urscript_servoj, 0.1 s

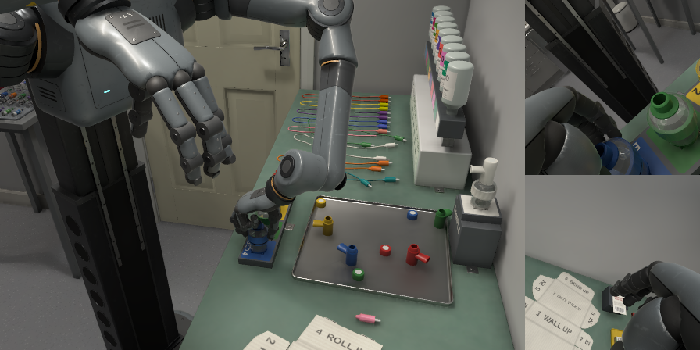R joints 60 98 -34 132 85 -77 56, 516 -254 507, 0 0 -100, 100 0 0, 96, tips 17 -13 122, 29 106 123, 6 107 125, -18 107 121. L joints 75 44 -116 90 -53 59 52, 331 92 72, -2 2 -100, 96 27 -1, 40, tips 16 -17 124, 26 -74 125, 6 -74 125, -14 -43 56. Torso joints 831. Base. Camera 851 -529 729, -53 66 -53, 79 61 -4
servoj([1.0418, 1.7071, -0.5899, 2.3013, 1.4829, -1.3457, 0.9755]) # right
rq_move(0) # right
set_thumb([0.017, -0.013, 0.122]) # right
set_index([0.029, 0.106, 0.123]) # right
set_middle([0.006, 0.107, 0.125]) # right
set_ring([-0.018, 0.107, 0.121]) # right
servoj([1.3133, 0.7595, -2.0266, 1.5728, -0.9219, 1.0295, 0.9157]) # left
rq_move(148) # left
set_thumb([0.016, -0.017, 0.124]) # left
set_index([0.026, -0.074, 0.125]) # left
set_middle([0.006, -0.074, 0.125]) # left
set_ring([-0.014, -0.043, 0.056]) # left
set_torso([0.831])
set_base([0.000, 0.000, 0.0000])

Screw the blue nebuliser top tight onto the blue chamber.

servoj([1.0428, 1.7032, -0.5917, 2.3014, 1.4799, -1.3484, 0.9776]) # right
servoj([1.3031, 0.7860, -2.0246, 1.5887, -0.9051, 0.9959, 0.9495]) # left
rq_move(149) # left
set_thumb([0.017, -0.017, 0.124]) # left
set_index([0.026, -0.075, 0.124]) # left
set_middle([0.006, -0.075, 0.125]) # left
set_ring([-0.013, -0.042, 0.057]) # left
set_base([0.000, 0.000, 0.0002])
